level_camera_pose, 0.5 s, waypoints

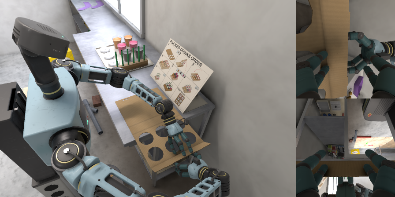R 182 791 383, -34 66 67, -89 0 -46, 83, tips 19 -50 131, 19 50 131, -19 50 131, -19 -50 131. L 165 749 417, 37 58 -72, 27 -81 -52, 80, tips 19 50 131, 19 -46 131, -19 -46 131, -19 50 131. Base. Camera 1698, 1 70 71, 100 -1 0
R545698346466566567411500454083t500500500i500500500m500500500r500500500 L541687354537558428527419448080t500500500i500500500m500500500r500500500 B500500500

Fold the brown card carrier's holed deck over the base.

R542694352466567566411500454083t500500501m500501500r500499500 L541688354537557427526418449091t500500499i500489499m500489499
